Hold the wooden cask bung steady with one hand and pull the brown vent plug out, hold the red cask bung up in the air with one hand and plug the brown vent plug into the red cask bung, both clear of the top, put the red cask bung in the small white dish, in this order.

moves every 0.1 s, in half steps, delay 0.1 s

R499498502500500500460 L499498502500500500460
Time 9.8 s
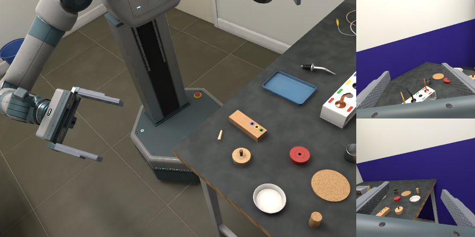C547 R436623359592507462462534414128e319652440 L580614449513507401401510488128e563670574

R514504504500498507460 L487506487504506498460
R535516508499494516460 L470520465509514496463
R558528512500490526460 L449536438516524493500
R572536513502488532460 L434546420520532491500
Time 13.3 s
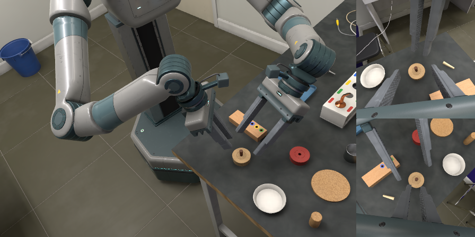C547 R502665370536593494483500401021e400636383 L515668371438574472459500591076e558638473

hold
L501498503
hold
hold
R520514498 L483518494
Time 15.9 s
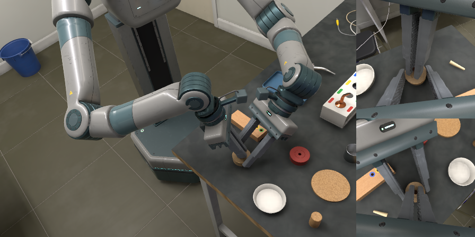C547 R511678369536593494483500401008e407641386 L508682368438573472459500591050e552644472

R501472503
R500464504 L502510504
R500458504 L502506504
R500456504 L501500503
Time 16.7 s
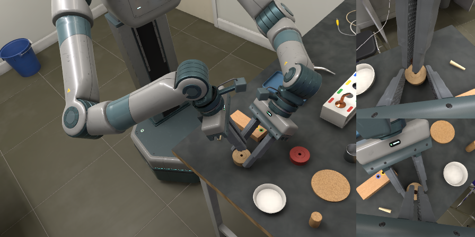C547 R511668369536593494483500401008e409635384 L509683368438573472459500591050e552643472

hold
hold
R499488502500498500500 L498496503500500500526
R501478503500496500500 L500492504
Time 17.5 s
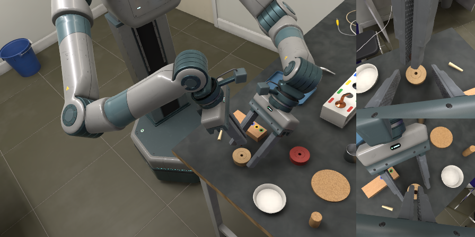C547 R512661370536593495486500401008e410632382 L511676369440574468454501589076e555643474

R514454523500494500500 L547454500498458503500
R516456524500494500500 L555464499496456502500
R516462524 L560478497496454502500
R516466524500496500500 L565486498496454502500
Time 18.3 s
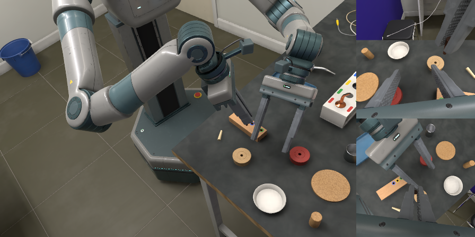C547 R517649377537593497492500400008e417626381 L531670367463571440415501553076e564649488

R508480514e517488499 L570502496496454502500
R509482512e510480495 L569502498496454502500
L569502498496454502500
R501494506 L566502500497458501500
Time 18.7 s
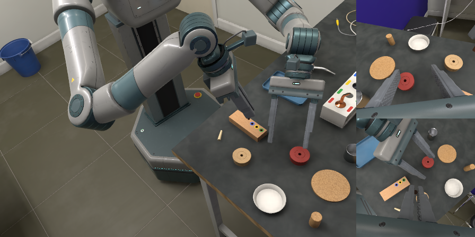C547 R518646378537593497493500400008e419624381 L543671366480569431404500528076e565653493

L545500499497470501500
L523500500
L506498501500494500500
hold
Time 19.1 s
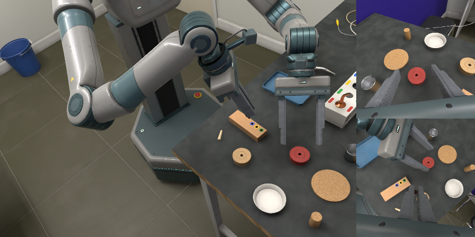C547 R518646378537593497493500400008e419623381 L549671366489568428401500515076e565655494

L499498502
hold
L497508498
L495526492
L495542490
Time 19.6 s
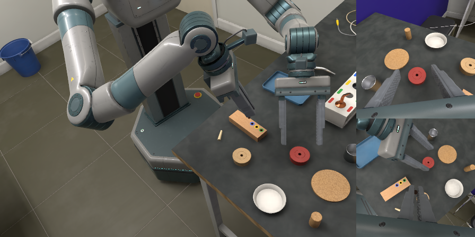C547 R518646378537593497493500400008e419623381 L549672366489569428401500515076e564655494

L496548488
L496542491
L497536493
L498524496
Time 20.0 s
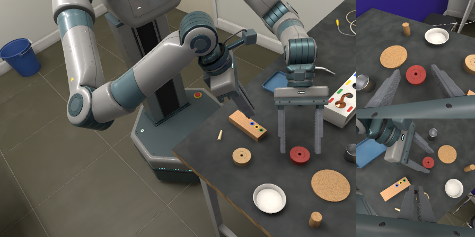C547 R518646378537593497493500400008e419623381 L548680364489569428401500515076e562657494

hold
hold
hold
L499498502
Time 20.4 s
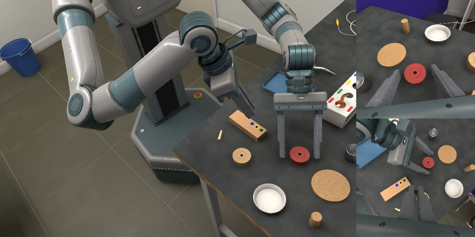C547 R518646378537593497493500400008e419623381 L548682363489569428401500515076e561658494

hold
L499498502500500500460
L499498502500500500460
L499498502500500500460
L499498502500500500490
L499498502500500500490
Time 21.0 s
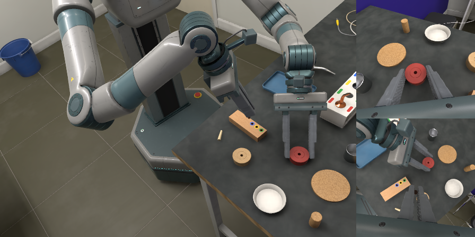C547 R518646378537593497493500400008e419623381 L548682363489569428401500515050e561658494

L499498502500500500490
L499494502500502500500
L498476503500508500500
L496456502500518500500
L489444503500530500500
L485444502500540500500
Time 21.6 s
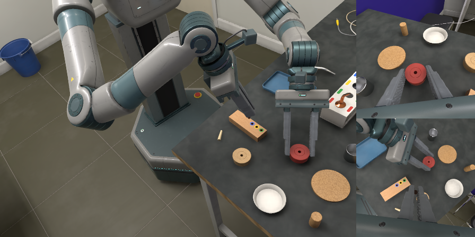C547 R518646378537593497493500400008e419623381 L548677363483569430403500524050e564654492

L477446503500544500500e516456470
L470450503500548500500
L461454502499548502500
L458458500500548500500
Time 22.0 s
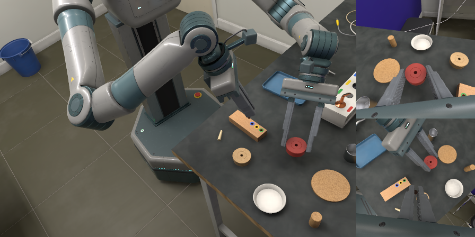C547 R518646378537593497493500400008e419623381 L543669363465569437413500549050e566647488

L451464500500548500500
L448468501500548500500
L446472500500548500500
L446474500500548500500
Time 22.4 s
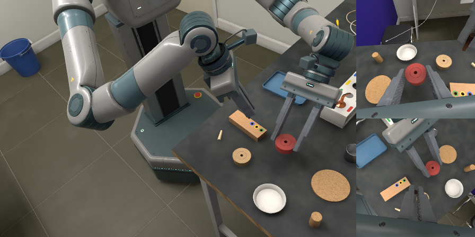C547 R518646378537593497493500400008e419623381 L535664363448569449430500572050e565639479

L446478500500548500500
L450480502500544500500
L463484503500532500500
hold
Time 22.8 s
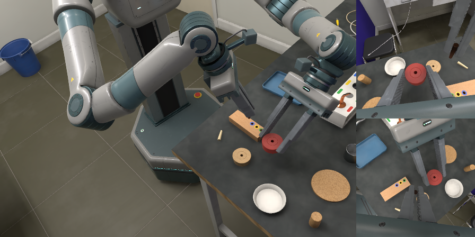C547 R518646378537593497493500400008e419623381 L526661362437569464451500587050e560631470

hold
hold
hold
hold
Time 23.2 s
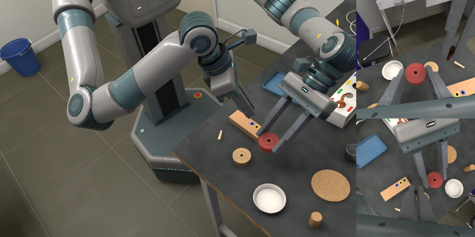C547 R518646378537593497493500400008e419623381 L526660363436569466453500588050e559630469

R512498481
R524498461
R538498441503500499500
R541500436
R538508441
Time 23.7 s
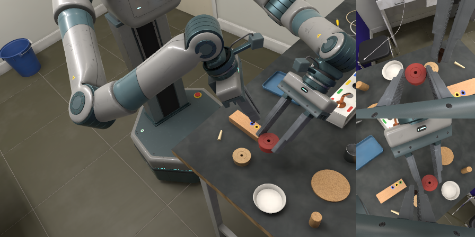C547 R522646372536593499493501400008e423620381 L526660363436569466453500588050e559630469

R530516455
R521524473
R513524487
R507518497
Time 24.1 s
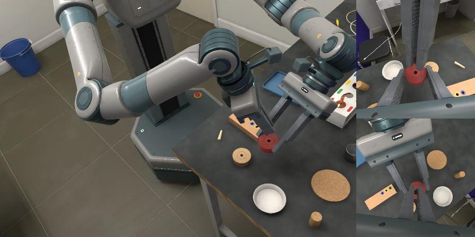C547 R528649364537593499493502400008e427620381 L526660363436569466453500588050e559630469

hold
hold
hold
hold
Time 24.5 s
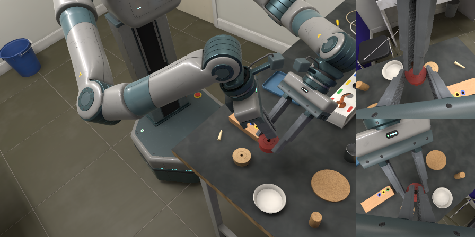C547 R528651364537593498493501400008e427621382 L526660363436569466453500588050e559630469

R498500503
R497504501
R497508501
R499512502
R499516502
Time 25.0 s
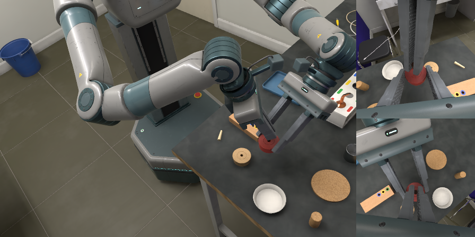C547 R528653363537593499493501400008e426621382 L526660363436569466453500588050e559630469

R499518502
R498520503
R498524503
R498528503
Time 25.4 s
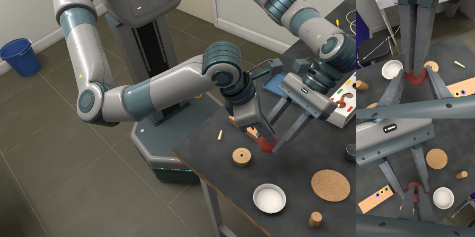C547 R528655363537593498493501400008e425623382 L526661363436569466453500588050e559631469

R498528503
R498528503502500501500
R498526503
hold
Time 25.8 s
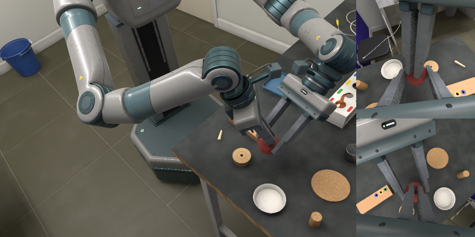C547 R528658363538593499493501400008e425624382 L526662363436569466453500588050e559631469

hold
hold
R498502503
R500490504
R500484504
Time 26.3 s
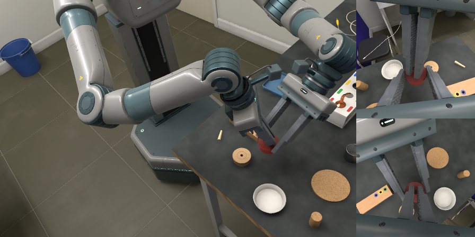C547 R528657363538593498493501400008e425624382 L525661362436569466453500588050e559630469

R499484506
R499488506
hold
hold
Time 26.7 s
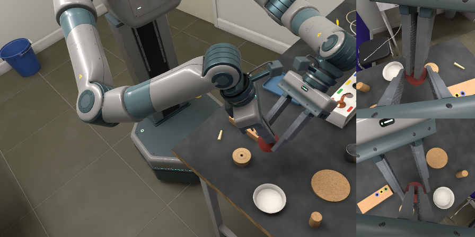C547 R528655363537593498493501400008e425623382 L525659362435568466453500588050e559630469

hold
L498498503500500500500
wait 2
R501498506
hold
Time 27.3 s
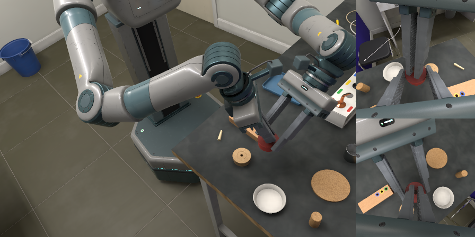C547 R528655363537593498493501400008e425622382 L525658362435568466453500589050e559630469

hold
R501508506 L501504503500500500526
R501512506 L504504505
R501514506 L523502516
R499504497 L548504529502498497500
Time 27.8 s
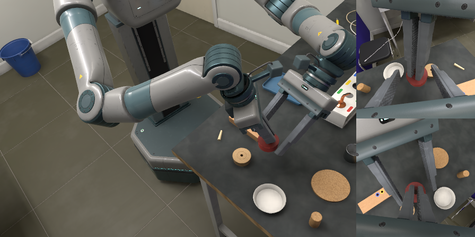C547 R528657364537593499493502400008e425623382 L526658363435568466454500589076e560630469

R496502476500510500500 L562496540506490494500
R493502451500520500500 L565490547510484487500
R489504423498530499500 L558486550515478483500
R485506406498534499500 L552482549517474480500
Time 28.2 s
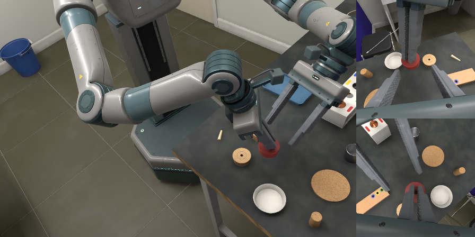C547 R527658357537593496484502401008e425622382 L537657370442574464447499585076e567630476

R483512398498538499500 L546482552517470480500
R484520401498538499500 L540482553518470478500
R486536419497536501500 L537480558518470478500
R491548443497532501500 L534478559520470479500e527482521
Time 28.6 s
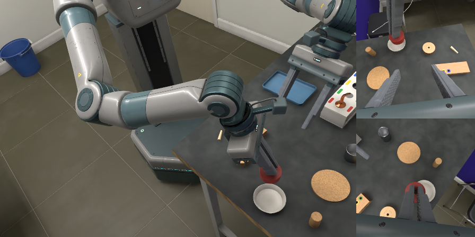C547 R525661340535593488463502407008e426621382 L544654378459584464432499574076e575627483

R494556468497528501500 L533478558520472479500
R497552486498524499500 L528480554517474480500
R498534496 L519486538511482486500
L508492521
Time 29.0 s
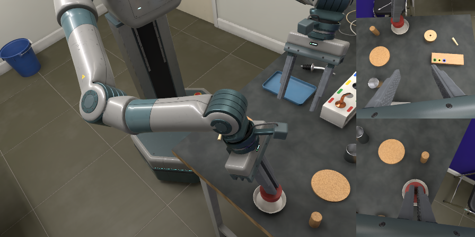C547 R524670335533593483450502413008e427625383 L549651387474591467421501562076e579624486

R499502502
hold
hold
hold
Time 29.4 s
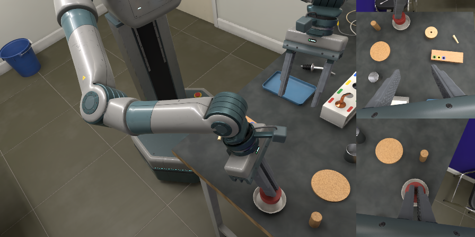C547 R524671335533593482449501414008e426625383 L550651388475591467421500561076e579624487

hold
hold
L496498502
hold
hold
L499498502
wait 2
R497510501
R496524502
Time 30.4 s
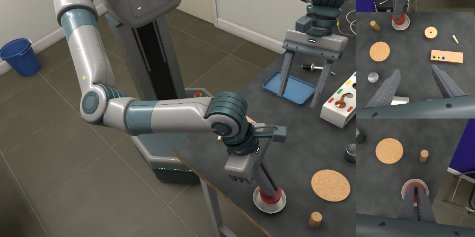C547 R524671335533593482449502414008e426625383 L550651388475591467421500561076e579624487

R496532502
R496530502497500501500
R497524501
R499518502
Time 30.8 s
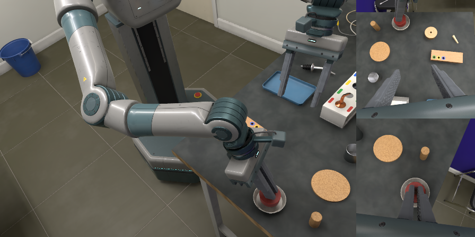C547 R524676335533593482449501414008e426628384 L550651388475591467421500561076e579624487

R499510502
hold
hold
R498500503500500500528
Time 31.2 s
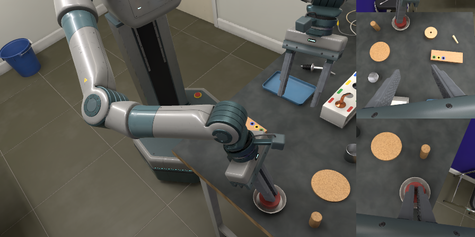C547 R524678335533593481449500414008e426629384 L549651388475591467421501561076e579624487

hold
R499500502
hold
R499494502
R499470502
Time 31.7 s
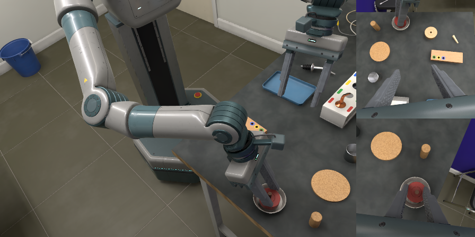C547 R524678335533593481449500414036e426629384 L550651388475591467421500561076e579624487

R495440504
R484408511
R470394519e482466484
R453400527
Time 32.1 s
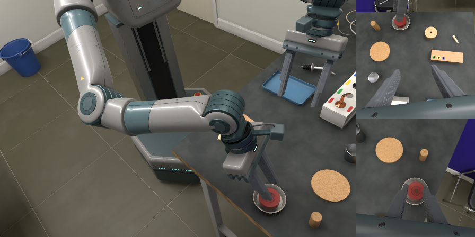C547 R522666336533593481449500414036e423624382 L550651388475591467421500561076e579624487

R443414531
R441432532502500501500
R447446529
R464464520
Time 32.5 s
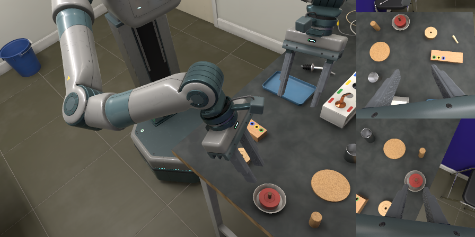C547 R512653341533592481449500414036e415621379 L549651388475591467421500561076e579624487

hold
hold
hold
hold
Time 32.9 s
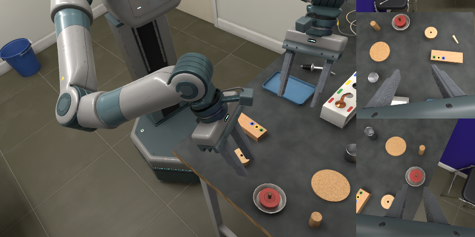C547 R510651342533593481449501414036e413620379 L550651388475591467421500561076e579624487

hold
hold
hold
hold
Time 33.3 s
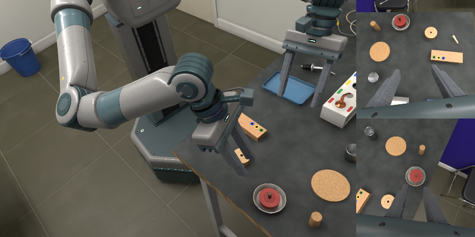C547 R510651342533593482449501414036e413620379 L549651388475591467421500561076e579624487

hold
hold
hold
hold
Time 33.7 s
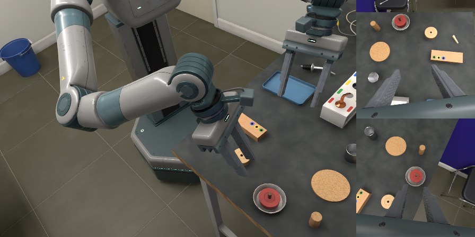C547 R510651342532593482449501414036e413620379 L550651388475591467421500561076e579624487

done
